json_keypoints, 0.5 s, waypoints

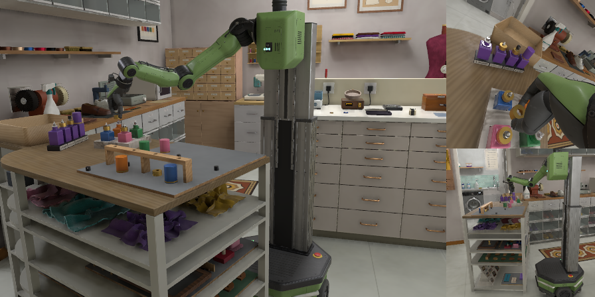R 494 -567 1023, 1 7 -100, -26 -96 -7, 14, tips 15 26 124, 15 65 125, 6 45 63, -10 42 56. Base. Camera 1714 593 1260, -86 -46 -24, -47 89 -2
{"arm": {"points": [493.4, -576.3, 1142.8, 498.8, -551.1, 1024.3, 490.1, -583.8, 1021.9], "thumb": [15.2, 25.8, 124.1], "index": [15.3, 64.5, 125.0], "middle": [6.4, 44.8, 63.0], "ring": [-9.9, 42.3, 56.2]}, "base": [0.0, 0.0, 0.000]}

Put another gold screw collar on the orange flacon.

{"arm": {"points": [439.5, -618.5, 1141.3, 445.1, -607.0, 1021.5, 433.5, -623.3, 1021.1], "thumb": [16.1, 39.1, 121.1], "index": [17.0, 52.7, 121.6], "ring": [-9.9, 42.4, 56.1]}}
